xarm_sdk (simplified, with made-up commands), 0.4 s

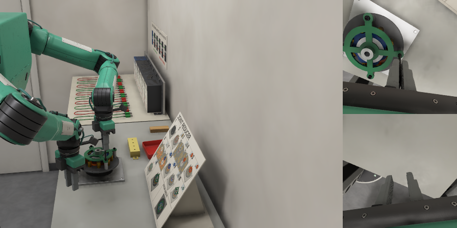R 348 -239 120, -1 1 -100, 70 -72 -1, 26. L 441 -8 151, 0 0 -100, 44 -90 0, 5. Base. Camera 609 -1414 843, 6 93 -37, 100 -6 1
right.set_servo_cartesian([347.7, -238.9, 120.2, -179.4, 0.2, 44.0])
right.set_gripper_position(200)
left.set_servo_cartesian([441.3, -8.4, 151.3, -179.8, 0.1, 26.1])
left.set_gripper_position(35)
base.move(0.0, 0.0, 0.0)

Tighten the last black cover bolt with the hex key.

right.set_servo_cartesian([347.6, -239.0, 120.5, -179.4, 0.2, 44.0])
left.set_servo_cartesian([441.5, -10.2, 152.5, -180.0, 0.3, -12.4])
left.set_gripper_position(3)
